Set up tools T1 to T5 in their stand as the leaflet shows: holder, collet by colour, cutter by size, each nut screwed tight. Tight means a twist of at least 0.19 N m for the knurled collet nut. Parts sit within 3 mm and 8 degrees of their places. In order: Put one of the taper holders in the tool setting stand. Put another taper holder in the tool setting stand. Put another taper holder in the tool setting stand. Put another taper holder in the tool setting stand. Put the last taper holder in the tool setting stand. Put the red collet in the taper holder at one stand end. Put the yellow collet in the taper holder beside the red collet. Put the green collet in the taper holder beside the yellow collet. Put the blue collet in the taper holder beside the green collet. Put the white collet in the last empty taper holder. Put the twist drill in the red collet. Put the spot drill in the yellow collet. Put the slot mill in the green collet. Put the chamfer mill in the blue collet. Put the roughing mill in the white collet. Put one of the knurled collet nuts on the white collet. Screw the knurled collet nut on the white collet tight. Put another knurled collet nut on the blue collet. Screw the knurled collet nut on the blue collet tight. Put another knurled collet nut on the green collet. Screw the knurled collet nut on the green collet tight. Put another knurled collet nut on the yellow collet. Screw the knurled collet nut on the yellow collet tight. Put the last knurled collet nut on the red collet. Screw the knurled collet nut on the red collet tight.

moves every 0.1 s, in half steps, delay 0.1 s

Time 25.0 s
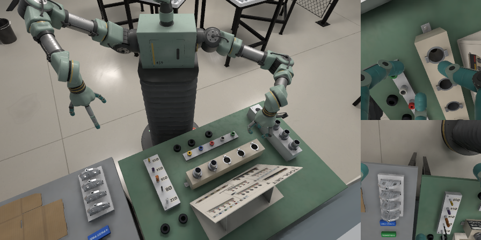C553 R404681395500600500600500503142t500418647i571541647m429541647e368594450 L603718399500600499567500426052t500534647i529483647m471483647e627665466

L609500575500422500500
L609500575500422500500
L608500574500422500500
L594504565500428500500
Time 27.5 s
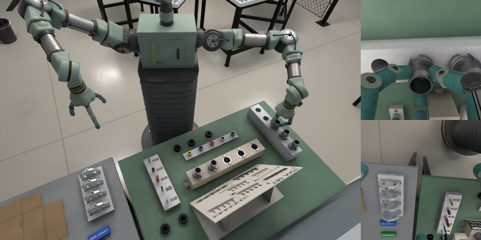C553 R404681395500600500600500503142t500418647i571541647m429541647e368594450 L633731418500600500581500441025t500520647i518490646m481489646e630650486

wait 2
L497462503
L497426503
L499384501t500482492i480512489m519512489
L494368500500498500500t500480490i478514487m522514487
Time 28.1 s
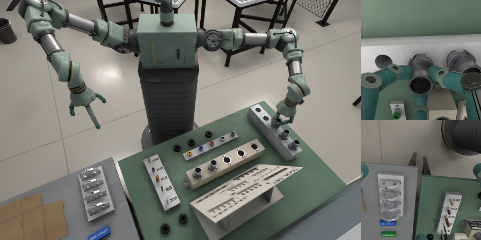C553 R404681395500600500600500503142t500418647i571541647m429541647e368594450 L633722418500600500581500441025t500520647i518490646m481489646e630646487

L469386483500488500500t500478489i475515485m524515485
L440418464500476500500t500477488i474516483m525516484
L410458442499464501500
L396482431500454500500
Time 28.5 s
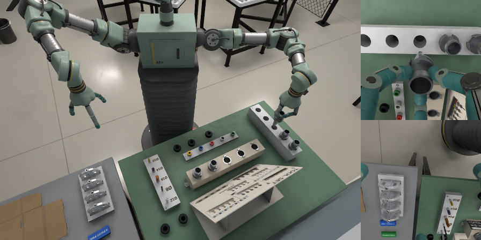C553 R404681395500600500600500503142t500418647i571541647m429541647e368594450 L625706413500600500587500451025t500519647i517490646m482489646e630651483

L388492425500450500500e479596389
L384494423500450500500e472568385
L382492425500450500500e468538386
L382494428500450500500e463520388
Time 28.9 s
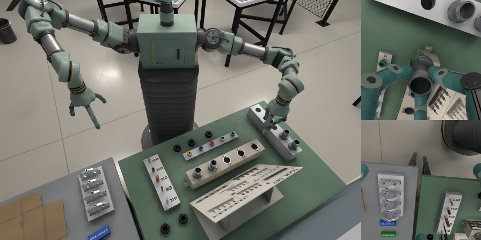C553 R404681395500600500600500503142t500418647i571541647m429541647e368594450 L606706399500600500598500480025t500519647i517490646m481489646e626665464

L384494426500450500500e458510388
L385496425499450501500e451502386
L386496424499450501500e446494390
L385496425499450501500e441488393
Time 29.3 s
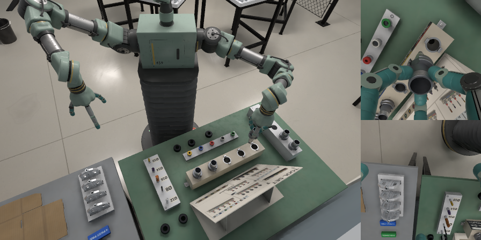C553 R404681395500600500600500503142t500418647i571541647m429541647e368594450 L585706386500600500599500510025t500519647i517490646m481489646e618666445

L385494425500450500500e434484394
L388494428500452500500e428480397
L402500436500456500500e432490416
L420504449499462501500e444494437
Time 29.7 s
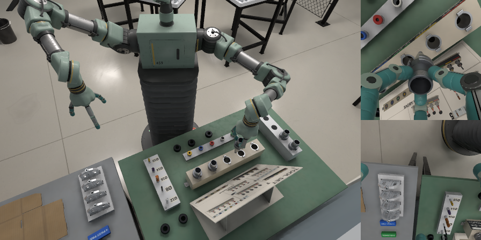C553 R403681395500600500600500503142t500418647i571541647m429541647e368594450 L566707372500600501592499538025t500519647i517490646m481489646e607663428

L452504471499474501500e462498461
Le483498483
hold
L500494503
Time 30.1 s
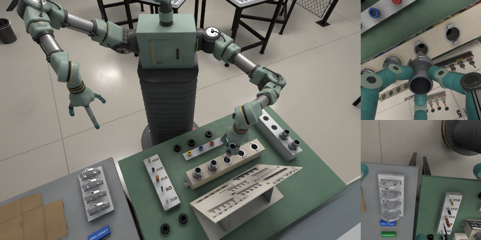C553 R403681395500600500600500503142t500418647i571541647m429541647e368594450 L560708368500600500587500549025t500519647i517490646m481489646e602662423

L500494503
L499498501
L499520501i475516484m525517483
L499546501
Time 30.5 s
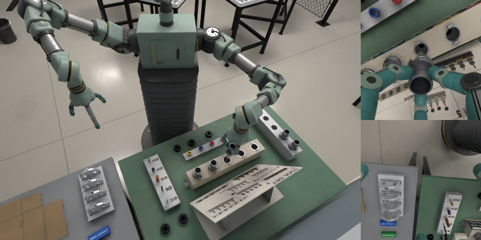C553 R403681395500600500600500503142t500418647i571541647m429541647e368594450 L560709368500600500588500548025t500519647i517490646m481489646e602663423

L500572503
L503584503
L501576504
L500560503
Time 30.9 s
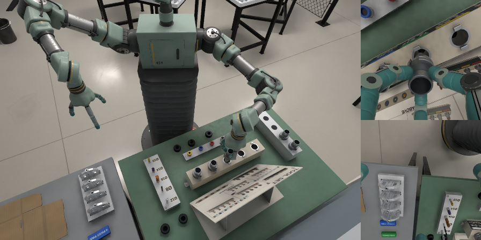C553 R403681395500600500600500503142t500418647i571541647m429541647e368594450 L560723368500600501588500548025t500519647i517490646m481489646e602672425

L499542501
L500530503
L500516503
L500508503
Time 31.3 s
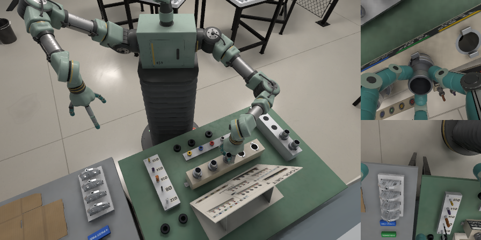C553 R403681395500600500600500503142t500418647i571541647m429541647e368594450 L560730368500600500587500548025t500520647i517490646m481489646e601676426

hold
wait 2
L499498501t500483492i481512489m519513489
L499498501499500499500t500494498i493504497m507505497
Lt500501500i501500500m499500500
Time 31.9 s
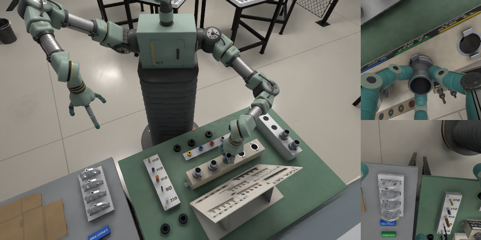C553 R403681395500600500600500503142t500418647i571541647m429541647e368594450 L560731368500600500587500549025t500520647i518490646m481489646e601676426

L499492501t500502500i502499500m498499500
L501468501500502500500t500502500i503498500m498498500
L508442506500504500500t500503500i503498500m497498500
L539432520500512500500t500512499i510494500m490494500
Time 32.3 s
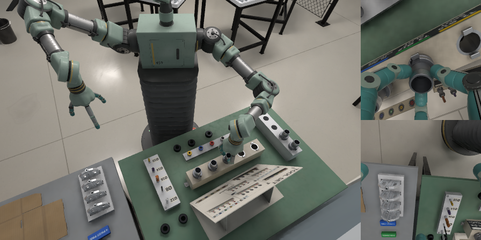C553 R403681395500600500600500503142t500418647i571541647m429541647e368594450 L560728368500600500588500548031t500524648i520488646m479488646e601673425

L574444536500520500500m492496500
L605466548500528500500t500507499
L618484553501532501500m498499500
L624494555501534501500
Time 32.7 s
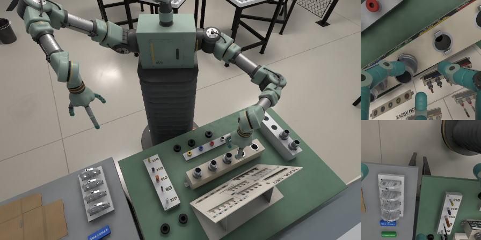C553 R403681395500600500600500503142t500418647i571541647m429541647e368594450 L573719374500600500593500537051t500534646i529483647m471484646e612667435

L624498555500536500500
L622496557500536500500
L621496555500536500500
L621496555500534500500
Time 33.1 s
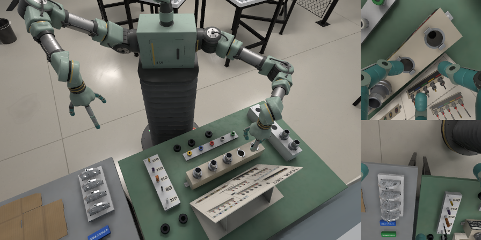C553 R404681395500600500600500503142t500418647i571541647m429541647e368594450 L595719383500600500599500516052t500534646i530483647m471483646e622662451

L621496555500534500500
L621496555499536499500
L621494555499536499500
L621496555500536500500
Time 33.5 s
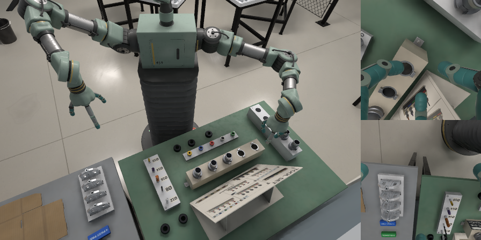C553 R404681395500600500600500503142t500418647i571541647m429541647e368594450 L616719392500600500600500494052t500534646i530483647m471483646e627658464

L619496554501534499500
L603502548501532499500
L582506538499526499500
L549506525499518499500
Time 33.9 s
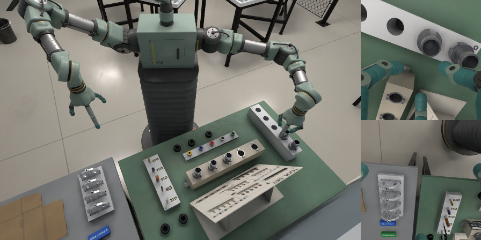C553 R404681395500600500600500503142t500418647i571541647m429541647e368594450 L636719401500600500597501474052t500534646i530483647m471483646e629656471

hold
hold
hold
hold
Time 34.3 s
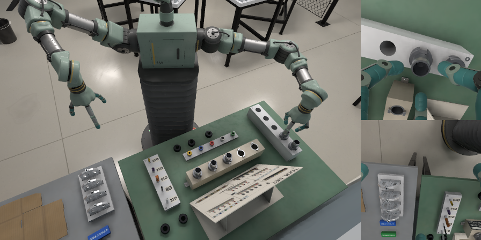C553 R404681395500600500600500503142t500418647i571541647m429541647e368594450 L641720403500600500595500469052t500534646i530483647m471483646e629656472

L497516503t500496500i496502500m504502500
L497538503
L496554501t500496500i496502500m504502500
L497552500t500496500i496502500m504502500
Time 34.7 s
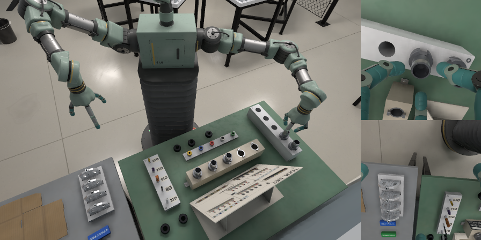C553 R404681395500600500600500503142t500418647i571541647m429541647e368594450 L641724403500600500595500469045t500531646i527484647m474485646e629657472

L497534500t500496500i496502500m504502500
Lt500496500i496502500m504502500
Lt500496500i496503500m504502500
L497498503t500496500i496503500m504502500
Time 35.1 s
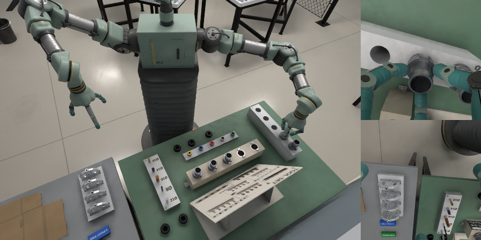C553 R404681395500600500600500503142t500418647i571541647m429541647e368594450 L641731402500600500595500469035t500526646i522487647m478487646e629658471

Lt500496500i496503500m504502500
Lt500496500i496502500m504502500
Lt500501500i499500500m504502500
Lt500493497i490505495m509505496
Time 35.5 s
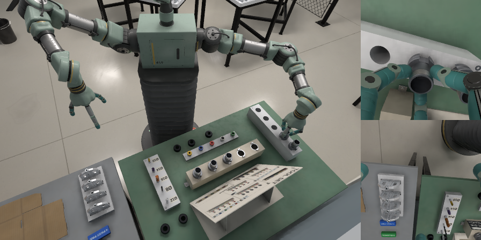C553 R404681395500600500600500503142t500418647i571541647m429541647e368594450 L641731403500600500595500469028t500523646i519489647m482489647e629658471

Lt500485493i481511489m518511489
Lt500484493i480512489m519511489
Li482511490m517510490
Lt500486494
hold
L499492501
L499468501
L499438501
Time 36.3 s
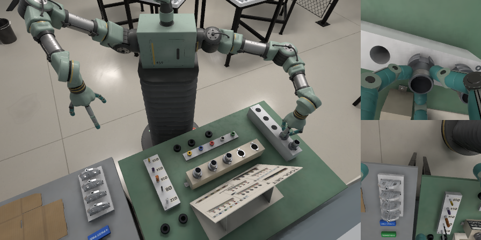C553 R404681395500600500600500503142t500418647i571541647m429541647e368594450 L641730403500600500595500469025t500522646i518490646m483490646e629658471

L496402501t500484492i480512488m519512488
L489378500500504500500t500481491i477514486m521513486
L472376494500518500500t500479489i475515484m524514484
L449388482500534500500t500480490
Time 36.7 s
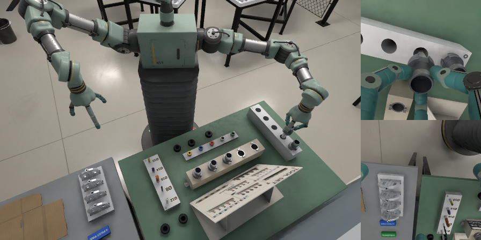C553 R404681395500600500600500503142t500418647i571541647m429541647e368594450 L639712402500600500594500466025t500521646i518490646m483491646e629654472

L421420471500554500500
L402450462500568500500i476516484
L389478457500578500500
L385494456500582500500
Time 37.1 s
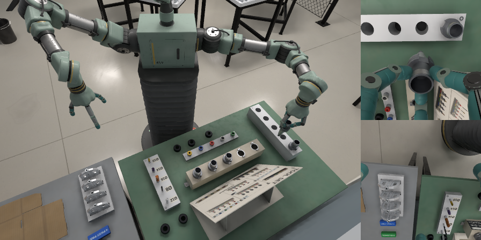C553 R404681395500600500600500503142t500418647i571541647m429541647e368594450 L624703396500600500575500434025t500521646i518490646m483491646e628653466

L382502456500584500500
L382506456500584500500
L383506457500582500500
L385504456500582500500e469498422
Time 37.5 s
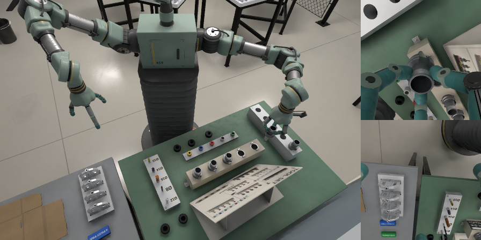C553 R404681395500600500600500503142t500418647i571541647m429541647e368594450 L604704388500600500533500406025t500521646i518490646m483491645e624655455

L383504455500582500500
L386504457500580500500
L401508465500572500500
L425512475500560500500
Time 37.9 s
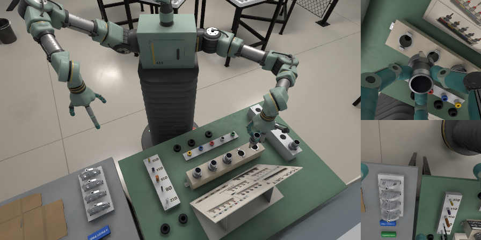C553 R404681395500600500600500503142t500418647i571541647m429541647e368594450 L585706380501600500485500401025t500521646i518490646m483491645e618654442

L458508485499538501500
L482500496
L496496501
hold
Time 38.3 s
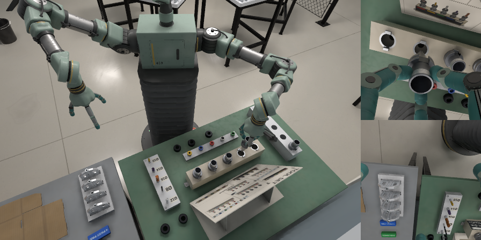C553 R404681395500600500600500503142t500418647i571541647m429541647e368594450 L579708378500600500469500405025t500521646i518490646m483491645e616655438

hold
L499518501500502500500
L499546501500504500500
L499574504i476517484m523513485
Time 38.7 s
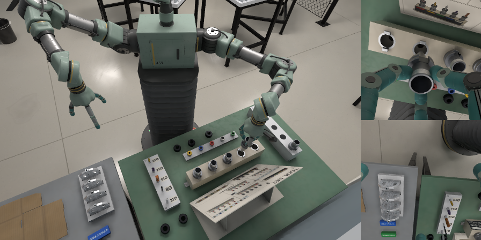C553 R403681395500600500600500503142t500418647i571541647m429541647e368594450 L579712378500600500468500405025t500521646i518490646m483491645e616657438

L500586503
L500576503
L500560503
L497542503
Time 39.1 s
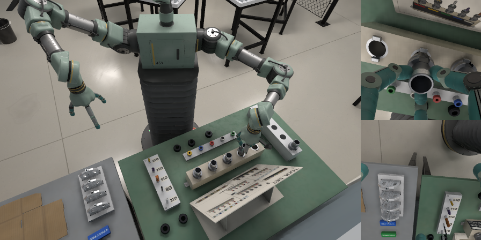C553 R404681395500600500600500503142t500418647i571541647m429541647e368594450 L580726378500600500467500406025t500521646i518490646m483490645e615664439

L497530503
L497516503
hold
hold
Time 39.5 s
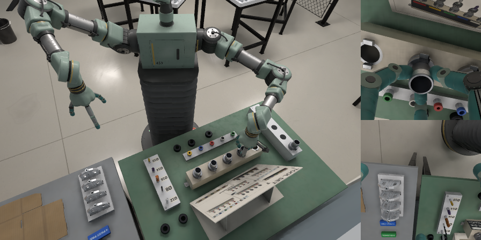C553 R404681395500600500600500503142t500418647i571541647m429541647e368594450 L579731378500600500467500405025t500521646i518490646m483490645e615666439

L500500503t500484493i482513489m518510490
L499498501500498500500t500495498i493505497m506504497
Lt500501500i501500500m499500500
L501494501500500500500t500502500i502499500m498499500
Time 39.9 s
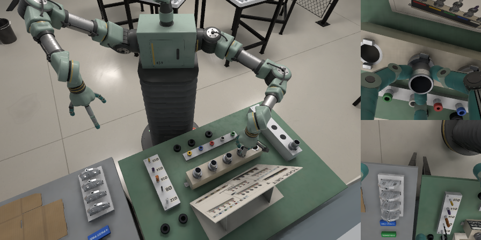C553 R403681395500600500600500503142t500418647i571541647m429541647e368594450 L579731378500600500468500405027t500522646i519489646m482490646e615666439

L506472503500502500500t500503500i502499500m498499500
L515446504500504500500t500504500i503498500m497498500
L544434508500510500500t500510500i509495500m490494500
L575440514500518500500t500508500i508495500m489494500
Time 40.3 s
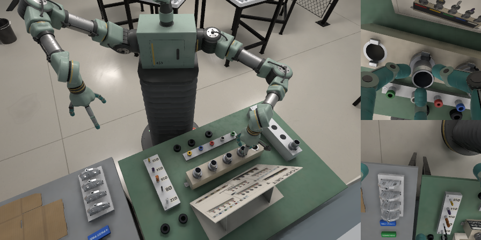C553 R403681395500600500600500503142t500418647i571541647m429541647e368594450 L582724378500600500466500406038t500528646i523487646m478487646e616662440

L603462517500522500500m492496500
L614480520500526500500t500502500m497499500
L621492519500526500500
L621496519500526500500
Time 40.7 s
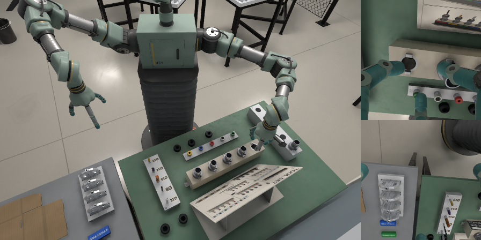C553 R404681395500600500600500503142t500418647i571541647m429541647e368594450 L601719381500600500452500412052t500534646i529484646m470483646e621658449

L621496519500526500500
L619496519500528500500
L619494519500528497500
L619494519500528497500
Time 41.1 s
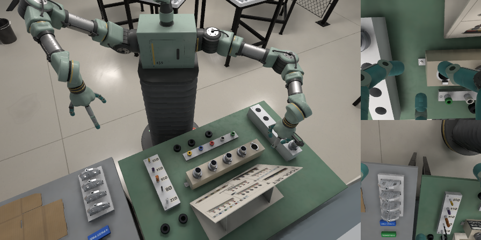C553 R404681395500600500600500503142t500418647i571541647m429541647e368595450 L622719383499600500439500421052t500534646i529483646m470483646e624656454

L619494519499526499500
L616496519499526499500
L600502517499524499500
L575506514499520499500
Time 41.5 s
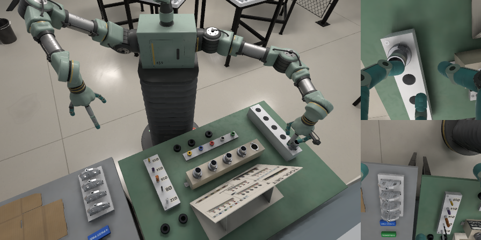C553 R404681395500600500600500503142t500418647i571541647m429541647e368594450 L643719386500600500427500432052t500534646i529483646m470483646e624655454

L542504509
L518500504501506499500
hold
hold
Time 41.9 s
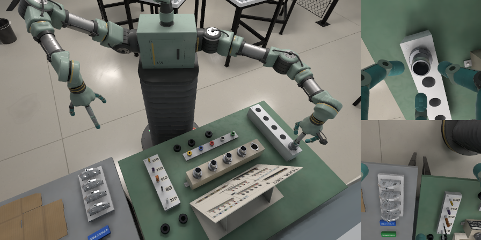C553 R404681395500600500600500503142t500418647i571541647m429541647e368594450 L649720387500600500423500436052t500534646i529483646m470483646e623656453

L497496503
L497500503t500497500i497502500m503501500
L497518503t500496500i496502500m504502500
L497538503t500496500
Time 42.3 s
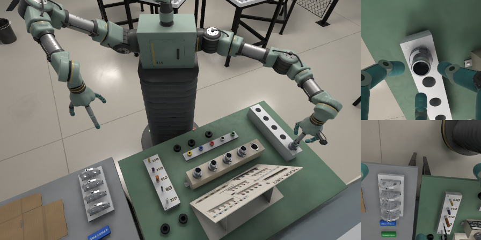C553 R404681395500600500600500503142t500418647i571541647m429541647e368594450 L649721387500600500423500436047t500532646i527485646m472484646e623656453

L497552503t500496500i496502500m504502500
L497550503t500496500i496502500m504502500
L500534503t500496500i496502500
Lt500496500i496502500m503502500
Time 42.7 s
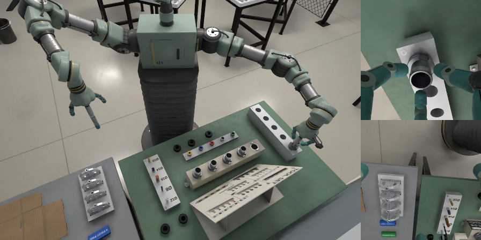C553 R404681395500600500600500503142t500418647i571541647m429541647e368594450 L649730387500600501423500436037t500527646i523487646m476486646e622660452

Lt500496500i496502500m503502500
Lt500496500i496502500m503502500
Lt500496500i496502500m504502500
L497498503t500501500i496502500m504502500
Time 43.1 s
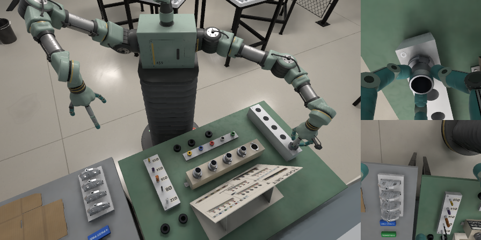C553 R404681395500600500600500503142t500418647i571541647m429541647e368594450 L649731387500600500423500436029t500523647i519489647m480488646e622660452

Li501500500m504502500
Lt500495498i495503497m504503498
Lt500486495i485509492m514508493
Lt500483493i480511489m518511489
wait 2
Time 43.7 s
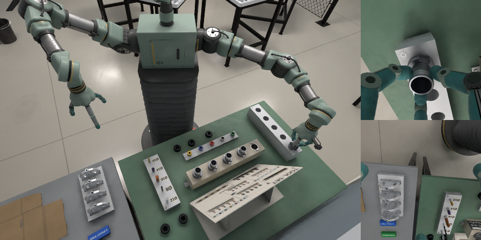C553 R404681395500600500600500503142t500418647i571541647m429541647e368594450 L649731387500600500423500436025t500521646i517489646m482490646e622660452

L497462503m517510491
L497428503
L499388501t500484493i481512489m518510490
L491370503499498499500t500482492i478514487m521512488
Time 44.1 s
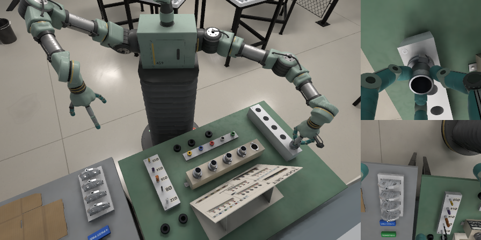C553 R404681395500600500600500503142t500418647i571541647m429541647e368594450 L649722387500600500423500436025t500521646i517489646m482490646e623656453

L465382504499490499500t500480491i476515485m523513486
L431412503500482500500t500480490i475516484m524514485
L398452504500472500500
L378478501500464500500m524513485
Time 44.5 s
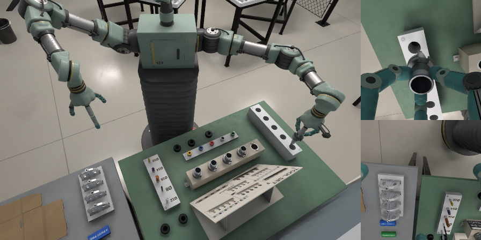C553 R404681395500600500600500503142t500418647i571541647m429541647e368595450 L640706387500600500430500429025t500521646i517489646m483490646e625650457

L367494501500460500500
L363496502500460503500
L361498504500460503500
L366496502500460503500
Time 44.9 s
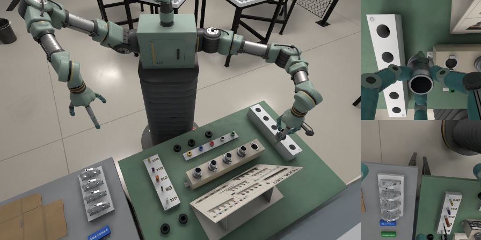C553 R404681395500600500600500503142t500418647i571541647m429541647e368594450 L616706387500600500448500414025t500521646i517489646m483490646e625652458

L384502504500464500500
L408504503500470500500
L445506503500480500500
L475500502
